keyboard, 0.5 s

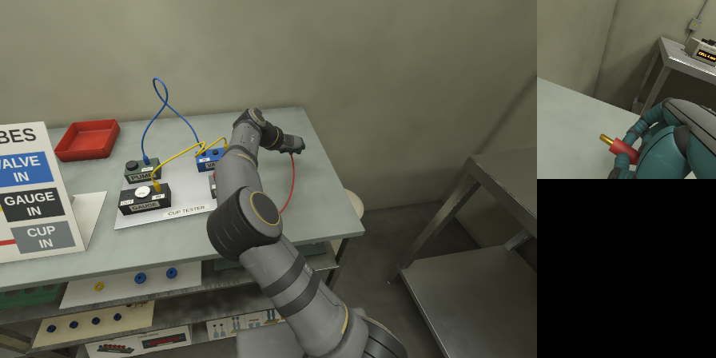R 71 513 612, 6 90 43, 100 -5 -2, 2, tips 14 28 90, 16 48 92, 6 37 55. Base. Head -10 46. Camera 558, 0 72 69, 100 0 0

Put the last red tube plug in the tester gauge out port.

> a45 r60 s62 k8 q18 l1 x2 index 1 0 -1 middle 0 1 -3
